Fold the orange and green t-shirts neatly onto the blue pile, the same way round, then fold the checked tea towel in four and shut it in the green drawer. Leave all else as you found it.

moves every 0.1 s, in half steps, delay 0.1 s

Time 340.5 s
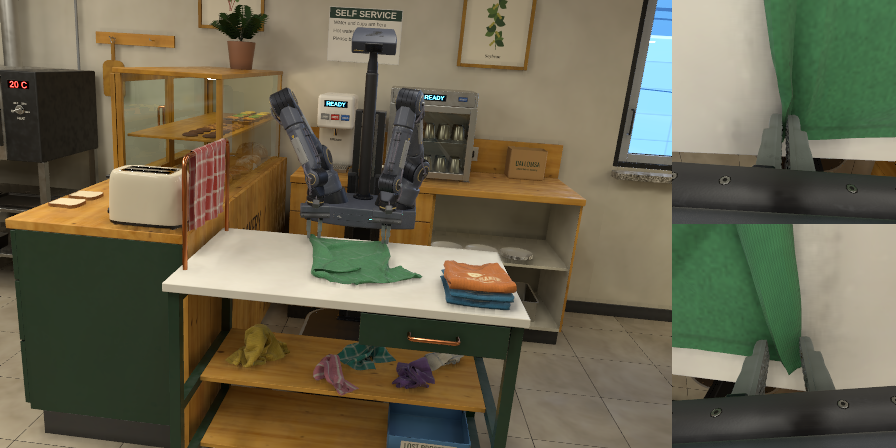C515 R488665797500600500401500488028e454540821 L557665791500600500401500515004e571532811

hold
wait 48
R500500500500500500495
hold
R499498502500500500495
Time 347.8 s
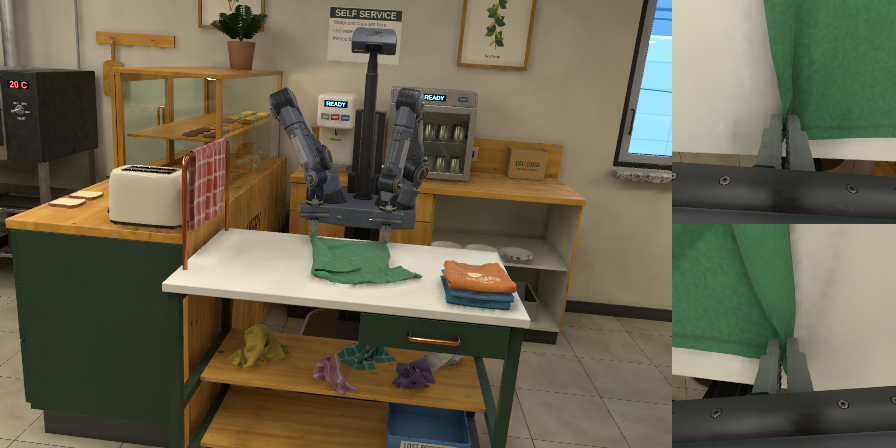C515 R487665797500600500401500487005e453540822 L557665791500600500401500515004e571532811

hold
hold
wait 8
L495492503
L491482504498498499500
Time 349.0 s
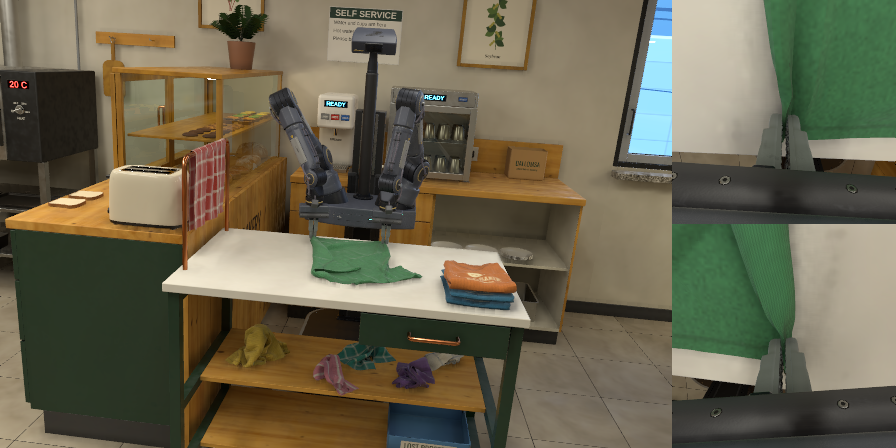C515 R487665797500600500401500488003e453540822 L557665791500600501401500515004e571531811

L489480503498496501500
L489480503500496500500
L489480503
L489480503500498500500
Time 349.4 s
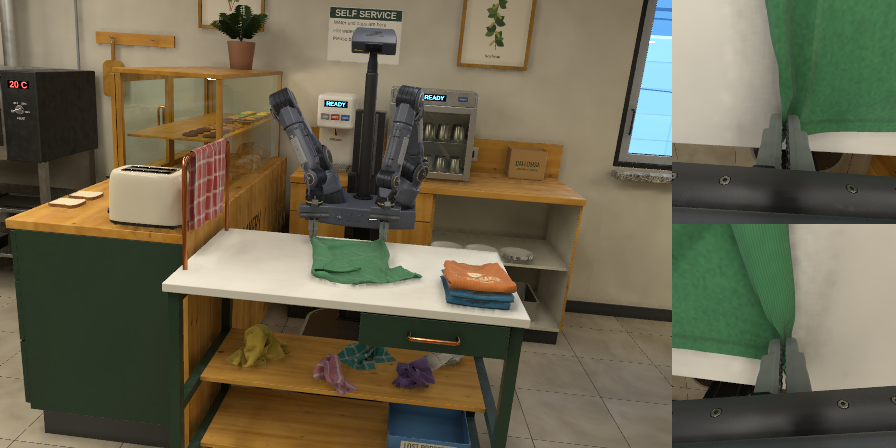C515 R487665797500600500401500488003e453540822 L555661791500600500401500513004e571529814

L484484504500496500500
L478490504500496500500
L476492504
L476492504500498500500
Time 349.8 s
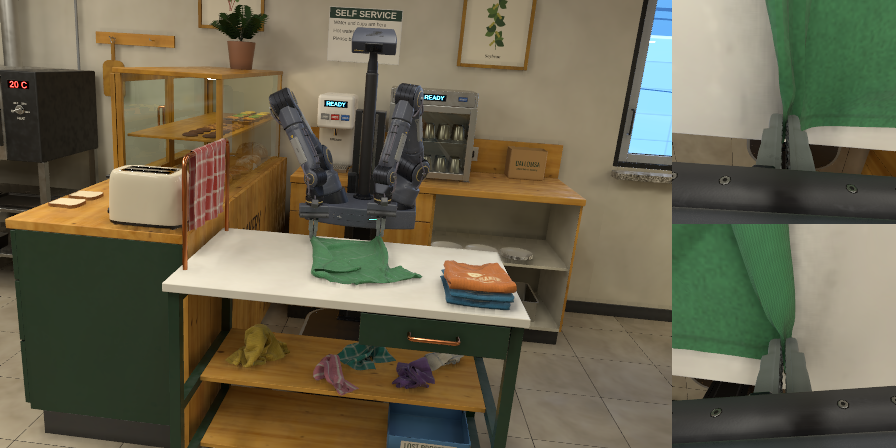C515 R487665797500600500401500488003e453540822 L551658792500600500401500511004e570528818

L476492504500496500500
L474494503
L474500503
L476510504
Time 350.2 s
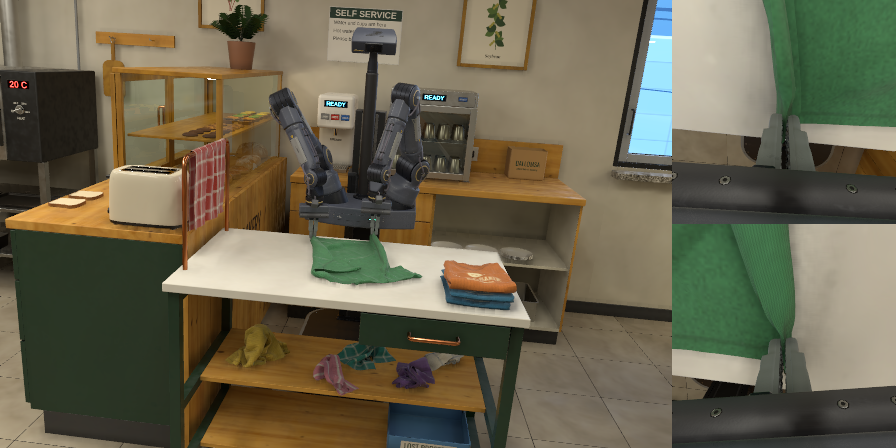C515 R487665797500600500401500488003e453540822 L545656792500600500400500509004e568528819

L477514502
L475514501
L477512502
L479512502499498502510
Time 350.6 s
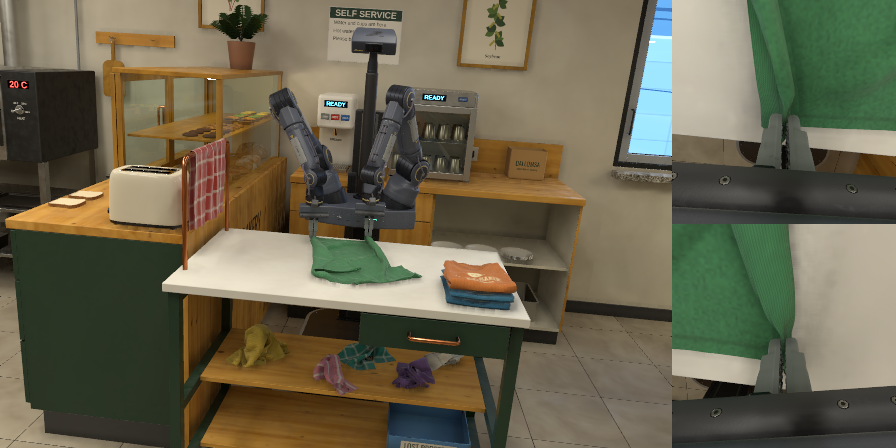C515 R487665797500600500401500488003e453540822 L540659793500600500400500509004e562530818

L485508502499498502504
L495504503500500500509
L499504502
L501504502500500500505
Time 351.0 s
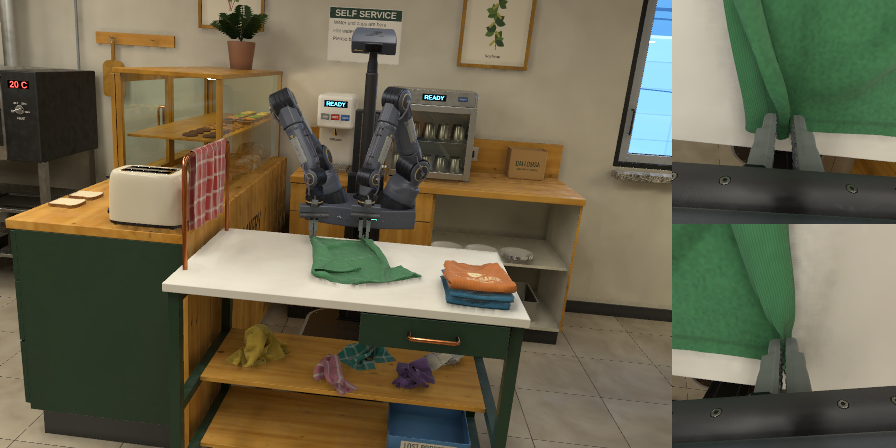C515 R487665797500600500401500488003e453540822 L536661793500600500400500508013e559532817

hold
L499502502500500500516
L499504502
L498504501
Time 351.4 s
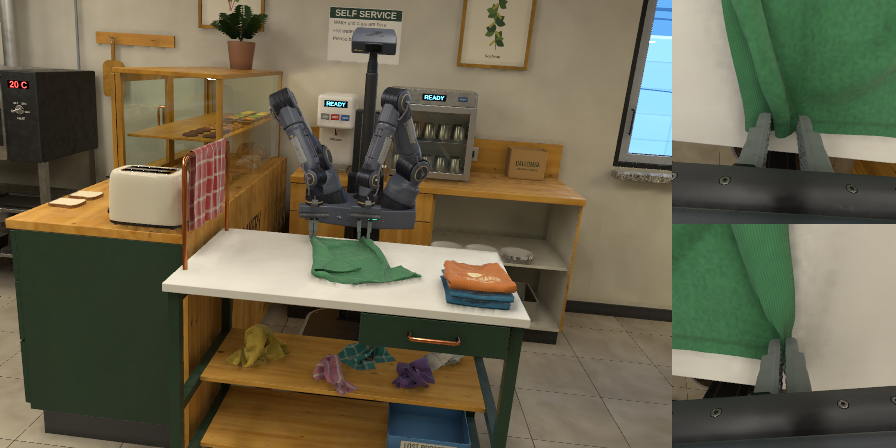C515 R487665797500600500401500488003e453540822 L536662793500600500400500508025e558532816

L491502502
L485500502
L480500503
L478502504
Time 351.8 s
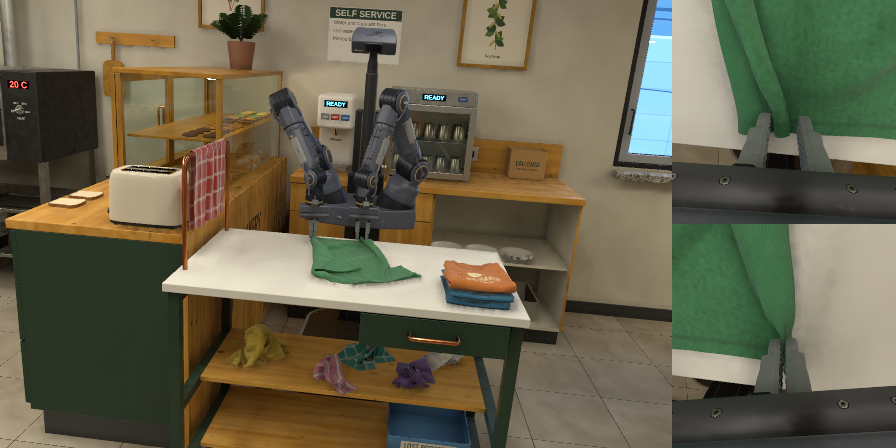C515 R487665797500600500401500488003e453540822 L534663793500600500400500508025e557533816

L480502505
L480502503
L480500503
L482496503
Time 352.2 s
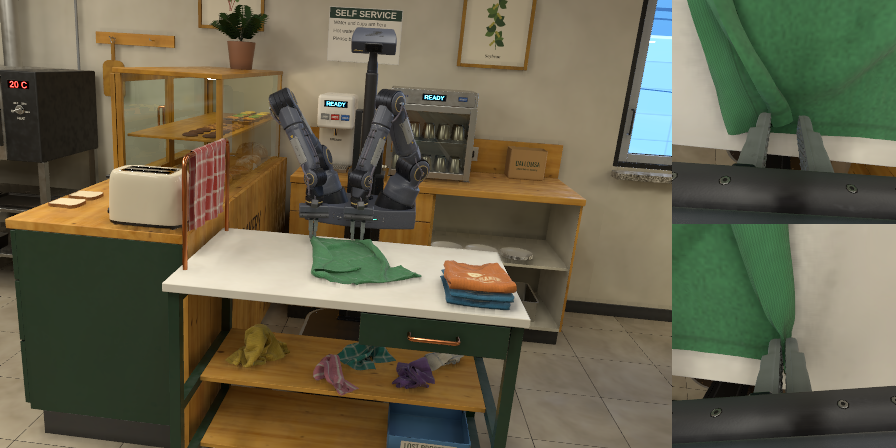C515 R487665797500600500401500488003e453540822 L529663793500600500400500508025e553534817

L496472501
L511448499
L520436497
L520438497
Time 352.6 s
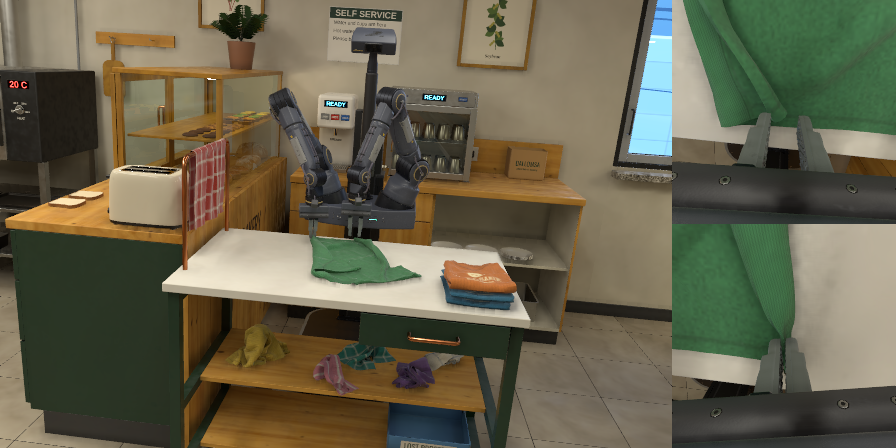C515 R487665797500600500401500488003e453540822 L528658793500600500400500508025e556531820

L513462498
L504488499
L500498500
hold
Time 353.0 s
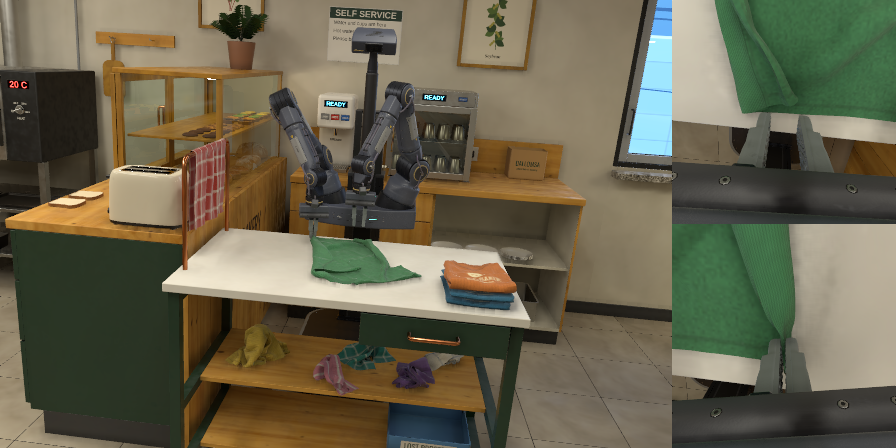C515 R487665797500600500401500488003e453540822 L530649793500600500400500508025e563527824

R501498502 L505498497500498500503
L523498465500490500500
L543496429498480499500
L554496414500476500500
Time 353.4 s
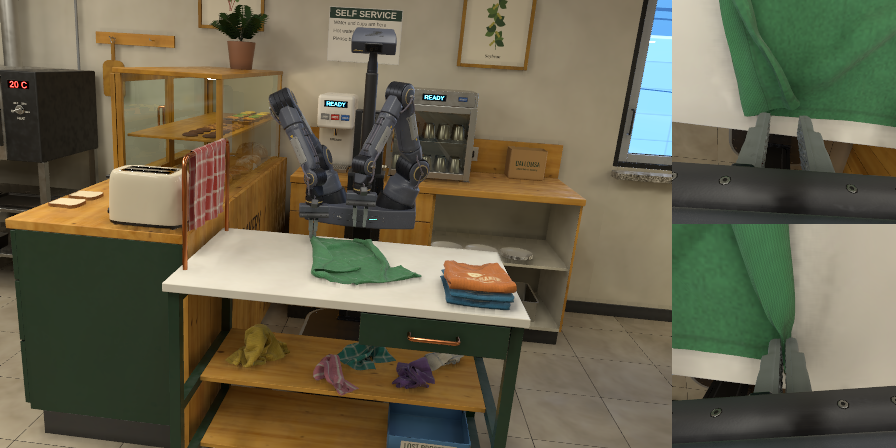C515 R487665797500600500401500488003e453540822 L533649787500600500400500503028e565527821

L555496410500474500500
L555496410500474500500
L555496412498474499504
L554496414498474499500
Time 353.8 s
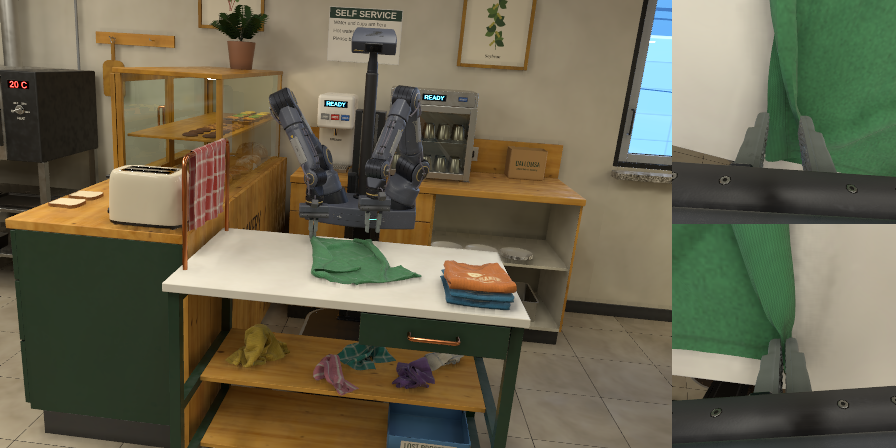C515 R487665797500600500401500488003e453540822 L544648769500600501401500486028e569530814

L555496412500474500500
L555496412500476500500
L555496412498474499503
L553494411498474499500
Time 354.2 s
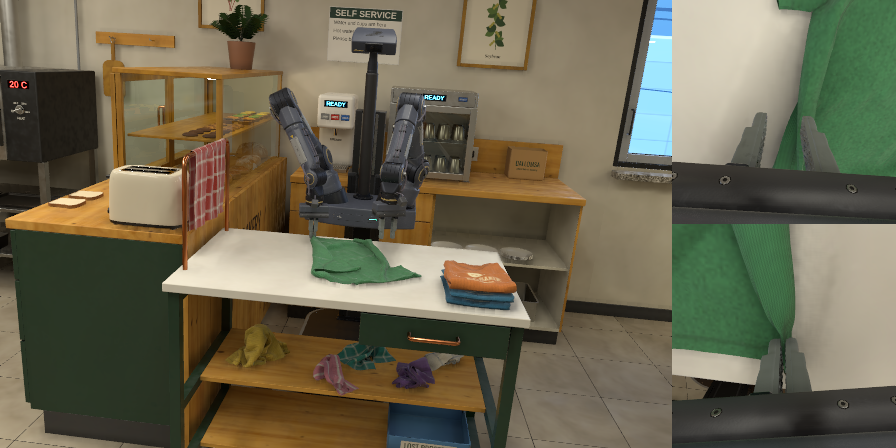C515 R487665797500600500401500488003e453540822 L555648750500600501406501467032e572536805

L552494413498476501500
L552496413498476501500
L550496419500476500500
L531498449500484500500
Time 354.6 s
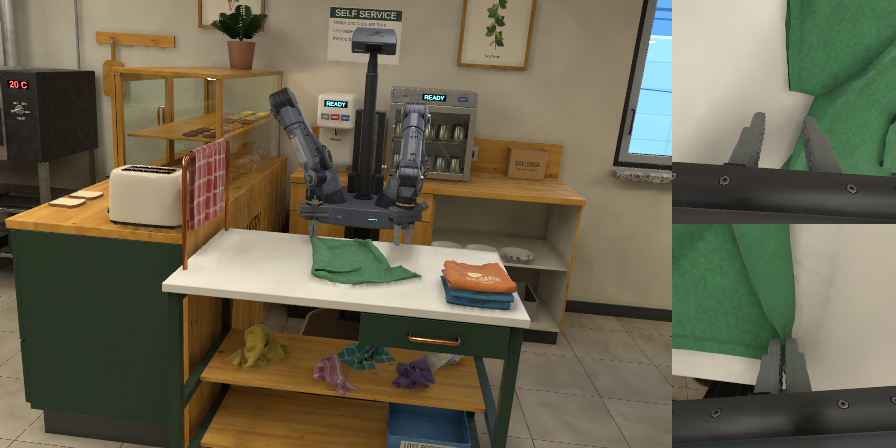C515 R487665797500600500401500488003e453540822 L566647730500600500414500450035e575544795

hold
hold
hold
R504496501 L505506491496512499500
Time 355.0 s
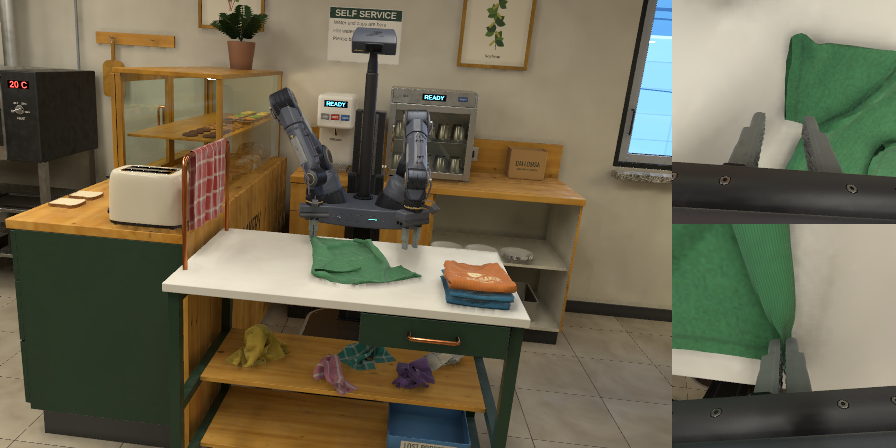C515 R487665797500600500401500488003e453540822 L570647723500600500417500444035e576549791

R506490502500502500500 L507512481494524498500
R508488500 L510516478494530498500
R508488500500502500500 L509516477494530498500
R508490502500502500500 L510516478494530498500
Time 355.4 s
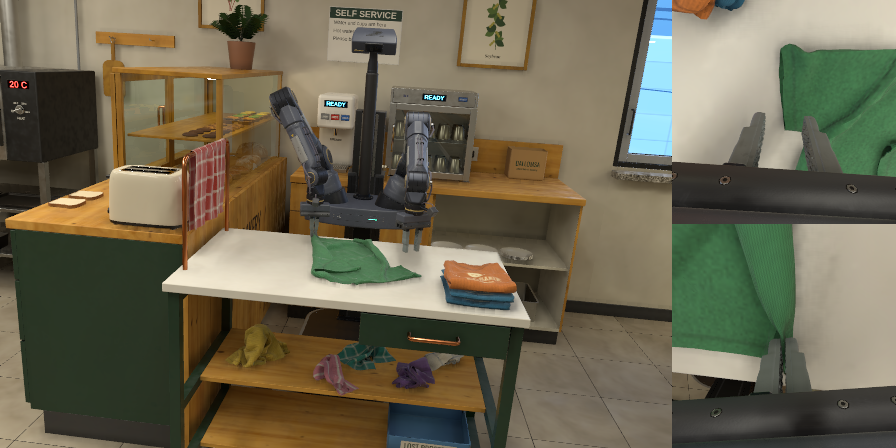C515 R488663797500600500401500488003e453539823 L571649720501600497410499456035e577551789

R506490502500502500500 L509514477492528498500
R508488502500504500500 L509516477492528498500
R508488502 L509516477494530498500
R508490502500502500500 L510516478494530498500
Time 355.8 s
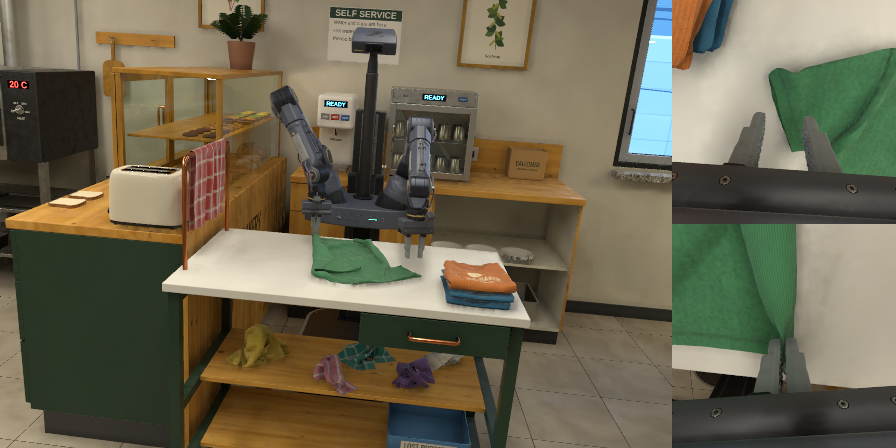C515 R490661797500600500400500491003e454538824 L573654714501600492402499480035e580555786

R506490500500502500500 L508516479492528498500
R506488500 L509514477492528498500
R508488502500502500500 L508514479494526500500
R514490502500504500500 L505516489496516501500
